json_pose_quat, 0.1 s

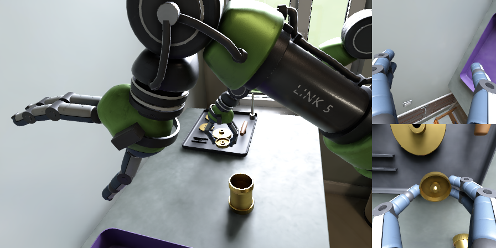R 641 -222 43, 0 0 -100, -99 -13 0, 46, tips 0 -31 145, 12 32 146, -12 33 147. L 684 342 410, 87 18 -46, -45 -9 -89, 126, tips 0 75 145, 12 -74 147, -12 -74 147. Base. Camera 429 525 598, 37 -78 -51, -93 -36 -12
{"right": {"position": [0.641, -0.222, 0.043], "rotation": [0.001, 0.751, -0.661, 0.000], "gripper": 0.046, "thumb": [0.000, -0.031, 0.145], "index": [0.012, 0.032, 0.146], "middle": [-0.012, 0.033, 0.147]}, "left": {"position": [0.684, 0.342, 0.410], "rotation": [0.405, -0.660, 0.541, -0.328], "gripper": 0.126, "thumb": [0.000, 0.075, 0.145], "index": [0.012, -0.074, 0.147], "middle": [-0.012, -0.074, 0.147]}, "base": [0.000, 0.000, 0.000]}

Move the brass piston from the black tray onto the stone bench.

{"right": {"position": [0.579, -0.203, 0.059], "rotation": [0.002, 0.772, -0.635, 0.000], "gripper": 0.032, "thumb": [0.000, -0.015, 0.140], "index": [0.012, 0.018, 0.144], "middle": [-0.012, 0.018, 0.143]}, "left": {"position": [0.683, 0.342, 0.410]}}
